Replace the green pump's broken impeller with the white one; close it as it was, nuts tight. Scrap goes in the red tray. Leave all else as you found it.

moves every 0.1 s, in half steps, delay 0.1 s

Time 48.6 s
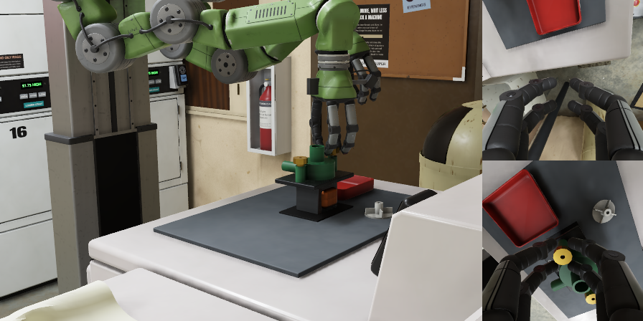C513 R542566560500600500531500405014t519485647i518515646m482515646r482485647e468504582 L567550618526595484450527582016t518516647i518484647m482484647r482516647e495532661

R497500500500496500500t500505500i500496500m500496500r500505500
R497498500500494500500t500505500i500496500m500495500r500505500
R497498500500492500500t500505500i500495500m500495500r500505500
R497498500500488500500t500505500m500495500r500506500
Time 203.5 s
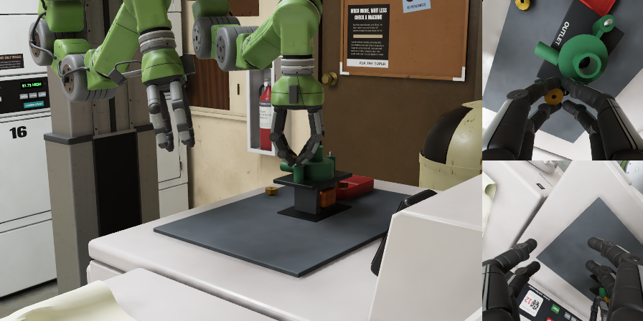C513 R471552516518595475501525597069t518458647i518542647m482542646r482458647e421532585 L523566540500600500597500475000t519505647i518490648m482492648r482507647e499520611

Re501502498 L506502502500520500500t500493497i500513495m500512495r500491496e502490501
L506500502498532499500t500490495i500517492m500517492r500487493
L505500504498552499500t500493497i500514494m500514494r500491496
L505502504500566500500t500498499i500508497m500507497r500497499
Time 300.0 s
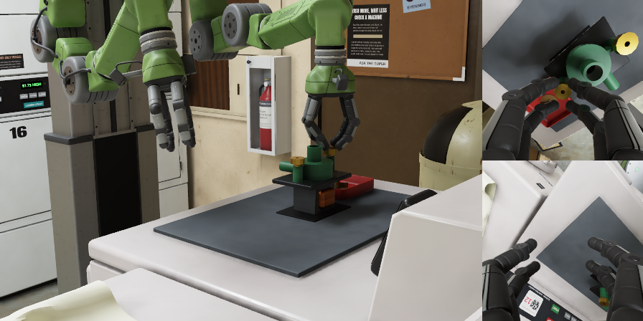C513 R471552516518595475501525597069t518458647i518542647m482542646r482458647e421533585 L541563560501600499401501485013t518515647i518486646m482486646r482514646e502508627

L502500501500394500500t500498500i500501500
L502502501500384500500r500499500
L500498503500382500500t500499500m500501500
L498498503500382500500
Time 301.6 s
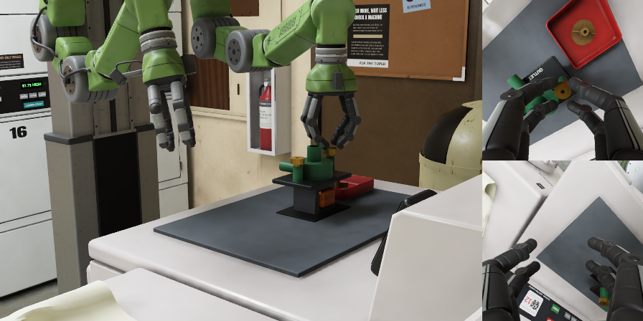C513 R471552516518595475501525597069t518458647i518542647m482542646r482458647e421532585 L541562560500600500596500527013t519514647i518485646m482485647r482515646e504522624

L498498503500382500500
L499498502500382500500e502502497
L500498503500382500500e504500498
L500498503500384500500e503498500
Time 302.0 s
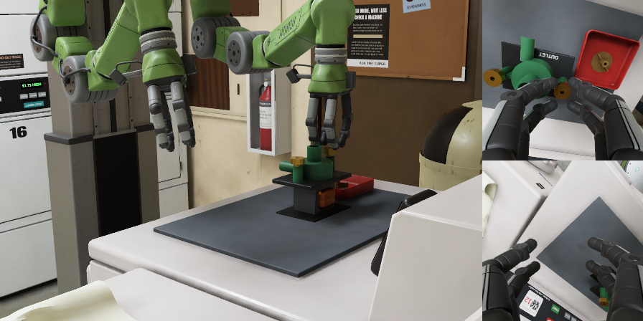C513 R471553516518595475501525597069t518458647i518542647m482542646r482458647e421532585 L541563560500600500543500590013t519514647i518485646m482485647r482515646e504523624

L499500504500382500500e503502500
L499498502500382500500e500500500
L498500503500382500500e500502500
L500502503498382499500
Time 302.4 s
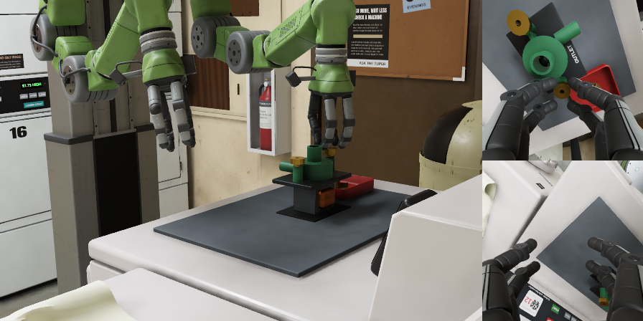C513 R471553516518595475501525597069t518458647i518542647m482542646r482458647e421532585 L541563560500600500461500592013t519514647i518485646m482485647r482515646e505523624

L500510503498386499500
L499514502500404500500
L498516503500428500500
L499510502500462500500
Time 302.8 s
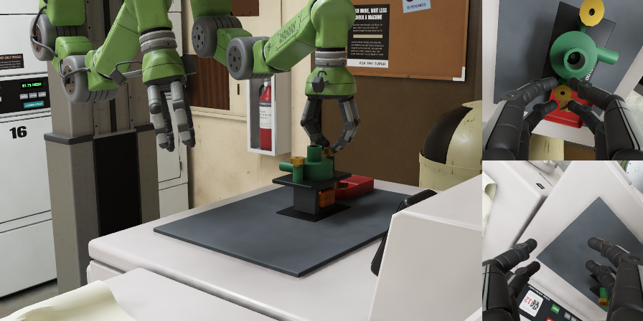C513 R471553516518595475501525597069t518458647i518542647m482542646r482458647e421532585 L541565560500600500407500538013t519514647i518485646m482485647r482515646e505527624

L499504504500486500500
hold
hold
Re501502498 Lt500497500i500502500m500503500r500497500e499492502
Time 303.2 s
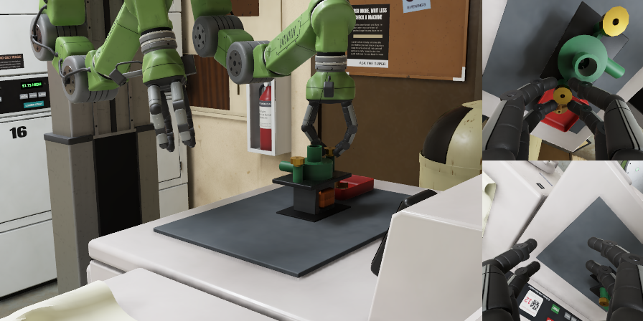C513 R471553516518595475501525597069t518458647i518542647m482542646r482458647e421532585 L541566560500600500402500521013t519514647i518485646m482485647r482515646e505529624

L499498502500504500500t500495500i500505500m500505500r500495500
Lt500495500m500505500
L498500503500506500500t500495500i500505500m500505500r500495500
L499498504498508499500t500495500i500505500m500505500r500495500
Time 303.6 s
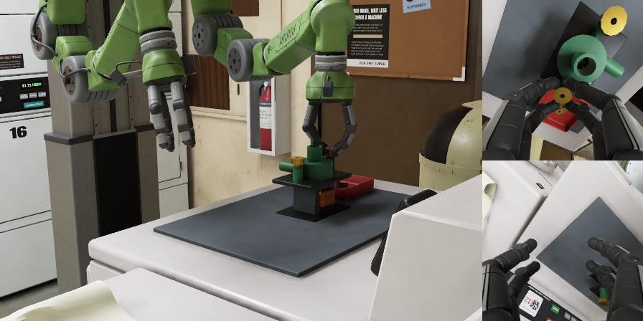C513 R471553516518595475501525597069t518458647i518542647m482542646r482458647e421533585 L541566560500600500403500522006t519510647i518489647m482489647r482511647e505527624

L499498504500512500500t500495500i500502500m500505500r500495500
L499498504500518500500t500498499i500502499m500502499r500499499
L500498503500526500500t500495497i500508496m500507496r500493496
L500500503500546500500t500492495i500514493m500512493r500488493
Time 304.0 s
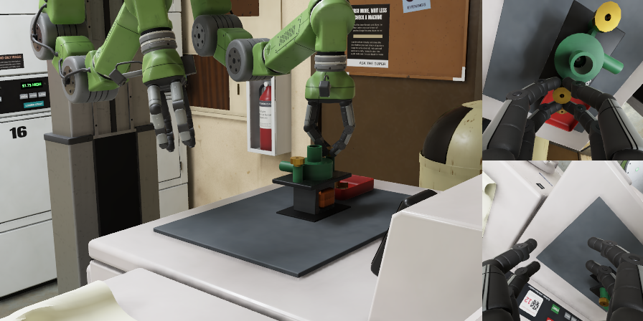C513 R471553516518595475501525597069t518458647i518542647m482542646r482458647e421533585 L541566560500600500405500531001t519507647i518490647m482493647r482507647e504527624

L499498504500568500500t499489495i500517492m500515493r500485493
L499498504500590500500t499492497i500512496m500511496r500489496
L499498504499602502500
L499498504499608502500i500513495m500512495r500488495
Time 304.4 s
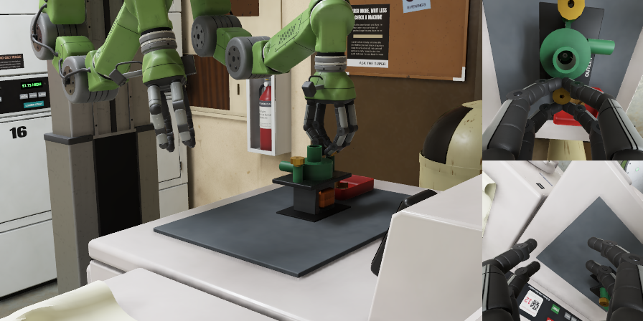C513 R471553516518595475501525597069t518458647i518542647m482542646r482458647e421533585 L541566560500600500428500570000t519504646i518493646m482495646r482506645e504526624

L500498503500610500500t500491495i500515493m500512494r500488494
L499498502500610500500t500490495i500517492m500514493r500487493
L498498503500610500500
L498498503500612500500t499491496i500514493m500512494r500488494
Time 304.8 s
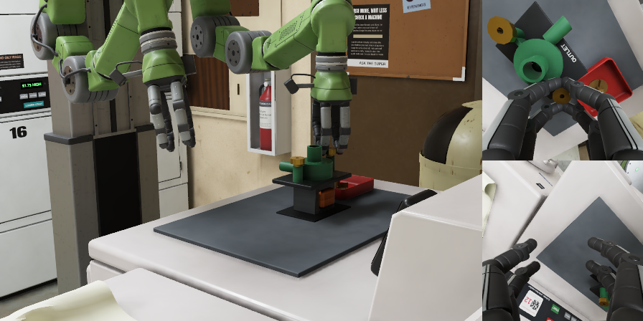C513 R471553516518595475501525597069t518458647i518542647m482542646r482458647e421533585 L541566560499600500507500600000t519504646i518493646m482496646r482504645e504522625

L498500503498612499500t499490495i500515492m500514493r500487494
L498498503500610500500i500517492r500487494
L498498503500610500500
L498498503500610500500m500513493
